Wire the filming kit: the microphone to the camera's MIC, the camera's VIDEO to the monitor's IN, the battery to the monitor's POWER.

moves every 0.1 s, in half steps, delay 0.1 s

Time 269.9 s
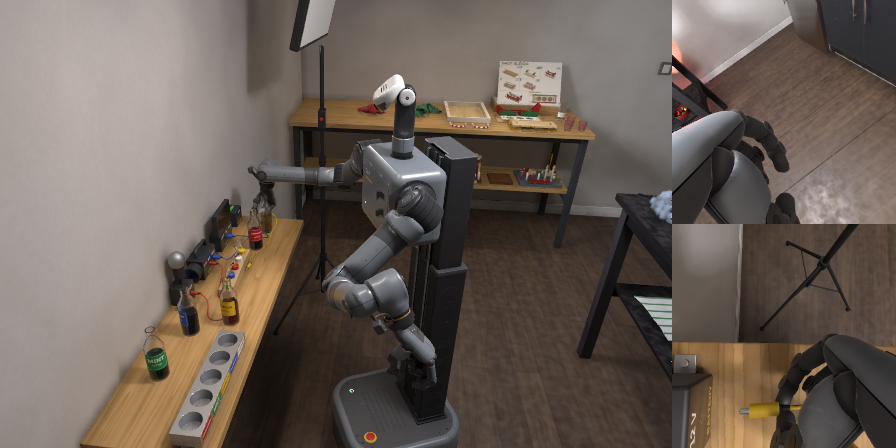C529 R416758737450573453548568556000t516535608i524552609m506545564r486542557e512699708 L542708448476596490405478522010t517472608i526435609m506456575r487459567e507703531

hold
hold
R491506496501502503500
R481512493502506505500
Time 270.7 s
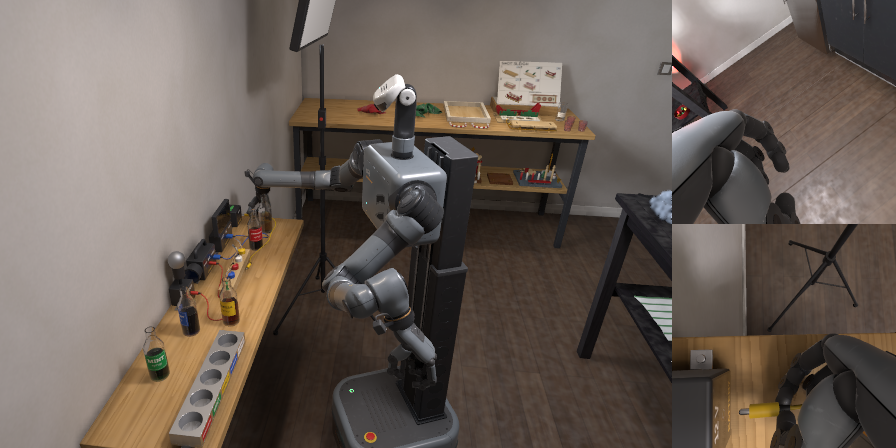C529 R409762734445572458548568555000t516535607i524552609m506544566r487542558e508701705 L542708448476596490405478522010t517472608i526435609m506456575r487459567e507703531

R485504500
R488500502
R493500501
R494500500
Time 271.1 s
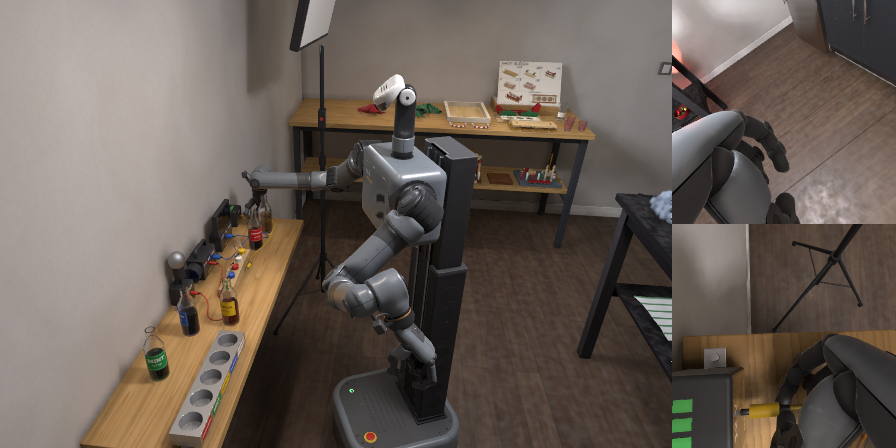C529 R406763735444572459547568555000t516535607i524552609m506544566r487542558e504700704 L542708448476596490405478522010t517472608i526435609m506456575r487459567e507703531

R496500500
Rt502505498
Ri500495497m500500499
Rt502506498i500494497m500500498r500500499
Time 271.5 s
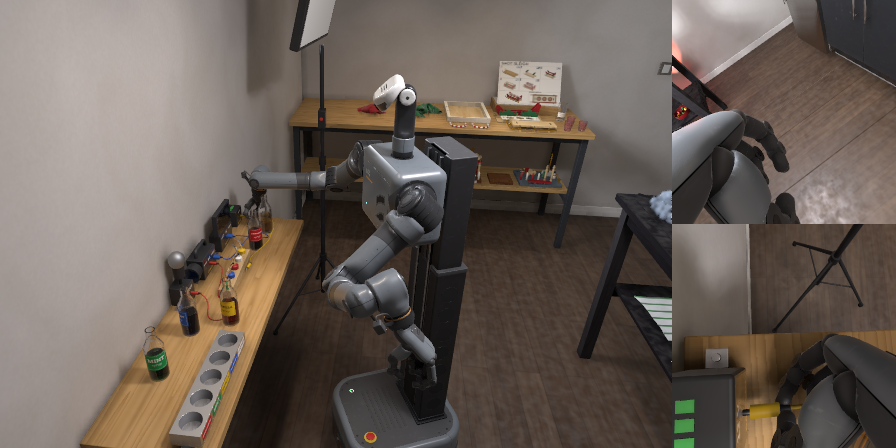C529 R406763735444572459547568556000t516535607i524552609m506544566r487542558e503700704 L542708448476596490405478522010t517472608i526435609m506456575r487459567e507703531

Ri499493496m500501498
Rt502507497r500501498
Rt502509497i499491495
R494498500t502509496i499491494m500500499
R492498499
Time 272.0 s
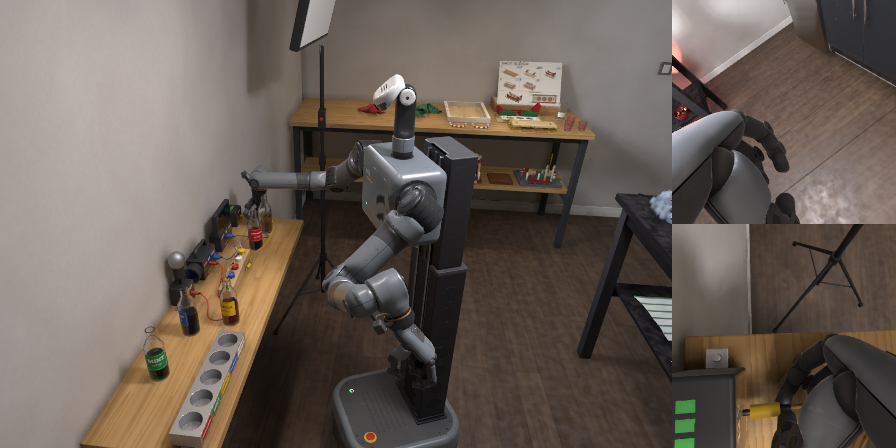C529 R406763735444572459547568556000t516536607i524552609m506545564r486543556e503700704 L542708448476596490405478522010t517472608i526435609m506456575r487459567e507703531

R490498498t503509496i499490494
R490498498500500500500
R490498498
R490498498
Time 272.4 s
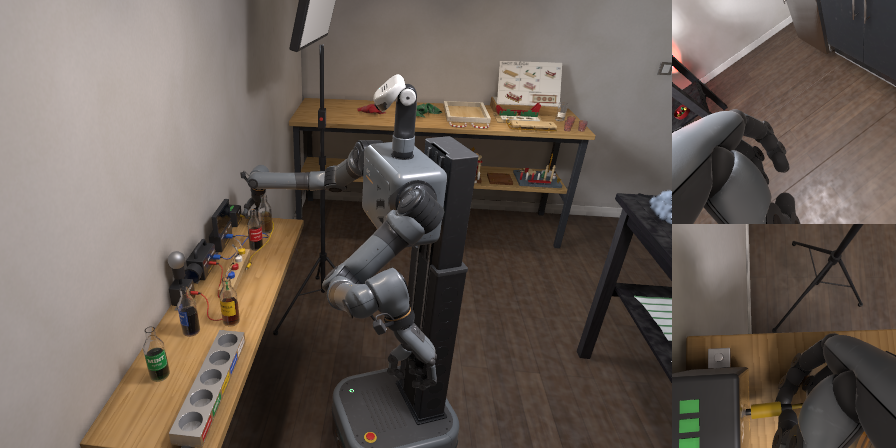C529 R405763735444572459548568555000t515537607i524552609m506545563r486543556e502700703 L542708448475596490405478522010t517472608i526435609m506456575r487459567e507703531

R490498498
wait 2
R488496497t504511495i499488492
R484496496
R482496497
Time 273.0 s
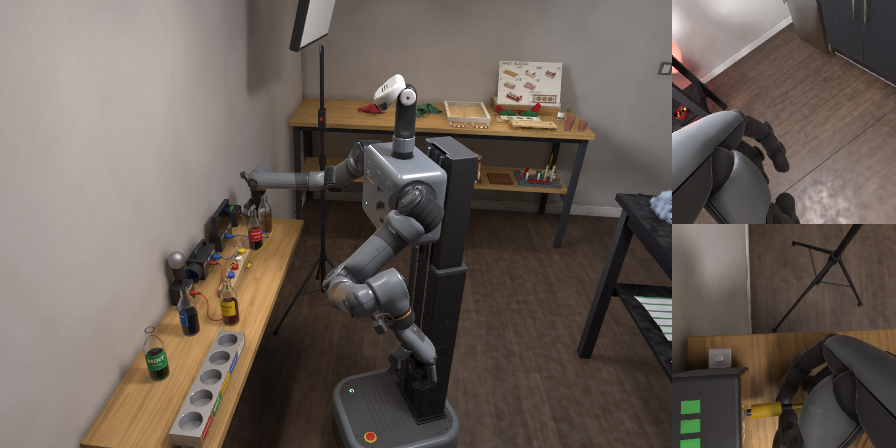C529 R405763735444572459548568555000t515537607i524552609m506545563r486543556e502700703 L542708448475596490405478522010t517472608i526435609m506456575r487459567e507703531

R482496497t504511495
R484496496
hold
R484496496
